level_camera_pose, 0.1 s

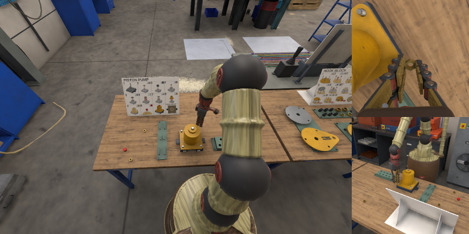R 171 798 564, 0 100 0, 41 0 91, 18. Base. Camera 1734, 0 79 61, 100 0 0
R543700391500600500541500591018 B500500500

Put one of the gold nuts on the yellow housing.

R544699387500600500525500597009
